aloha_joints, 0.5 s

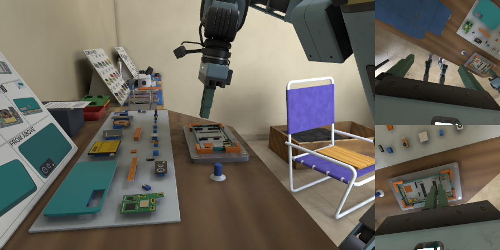R joints -3 121 26 135 88 -61 79, 408 -319 62, 17 -5 -98, -26 -97 0, 6. L joints 140 19 -74 86 -75 112 -108, 500 73 284, 0 0 -100, 0 -100 0, 110. Torso joints 319. Base. Camera 669 261 226, -33 -90 -30, -94 35 -1
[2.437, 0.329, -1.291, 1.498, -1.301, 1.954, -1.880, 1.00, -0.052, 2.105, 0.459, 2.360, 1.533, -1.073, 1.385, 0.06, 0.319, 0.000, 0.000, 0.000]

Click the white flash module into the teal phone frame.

[2.437, 0.329, -1.291, 1.498, -1.302, 1.953, -1.880, 1.00, -0.209, 2.347, 0.613, 2.425, 1.497, -0.984, 1.706, 0.03, 0.320, 0.000, 0.000, 0.000]
